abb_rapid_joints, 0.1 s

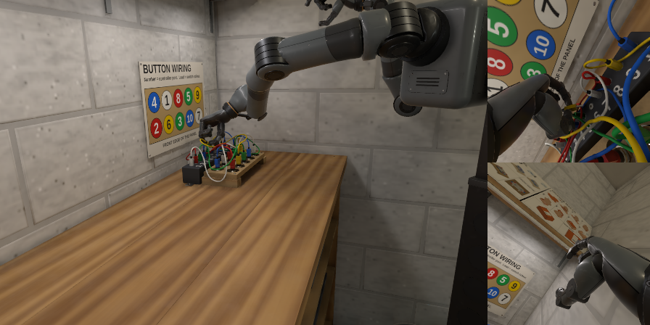R joints 45 -1 -23 129 4 -75 18, 531 58 1402, 68 46 -57, 47 33 82, 43, tips 17 6 119, 27 87 120, 6 44 75, -13 40 67. L joints 63 58 -86 76 36 -74 77, 673 433 957, -18 44 -88, -84 -54 -10, 0, tips 17 -35 107, 25 -56 109, 6 -45 64, -14 -43 56. Torso joints 744. Base. Camera -443 959 1226, 82 -50 -27, -53 -85 -2
T_ROB_R: MoveAbsJ [45.4,-0.6,-23.1,128.5,3.5,-74.6,18.3], vmax, fine, tool0;
T_ROB_R: g_MoveTo 42.7;
T_ROB_R: Set_thumb [16.9,6.1,119.2];
T_ROB_R: Set_index [27.3,86.6,120.4];
T_ROB_R: Set_middle [5.6,44.0,74.6];
T_ROB_R: Set_ring [-13.1,40.1,66.7];
T_ROB_L: MoveAbsJ [62.6,58.0,-86.3,75.7,35.6,-74.4,76.6], vmax, fine, tool0;
T_ROB_L: g_MoveTo 0.0;
T_ROB_L: Set_thumb [16.5,-34.7,106.8];
T_ROB_L: Set_index [24.8,-56.2,109.4];
T_ROB_L: Set_middle [5.6,-44.9,63.6];
T_ROB_L: Set_ring [-13.6,-43.2,56.5];
Set_torso [744.4];
Set_base [0.0,0.0,0.0];

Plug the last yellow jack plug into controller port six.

T_ROB_R: MoveAbsJ [45.6,-0.7,-23.2,128.1,3.4,-74.4,18.4], vmax, fine, tool0;
T_ROB_R: g_MoveTo 43.2;
T_ROB_R: Set_thumb [16.6,5.7,119.1];
T_ROB_R: Set_index [26.9,86.5,119.8];
T_ROB_R: Set_middle [5.6,44.0,74.7];
T_ROB_R: Set_ring [-13.2,40.1,66.8];
T_ROB_L: MoveAbsJ [61.8,57.2,-86.5,74.4,35.2,-73.4,76.9], vmax, fine, tool0;
T_ROB_L: Set_thumb [19.5,-47.4,100.5];
T_ROB_L: Set_index [23.7,-43.0,100.7];
T_ROB_L: Set_middle [5.6,-45.0,64.1];
T_ROB_L: Set_ring [-13.5,-43.2,56.4];
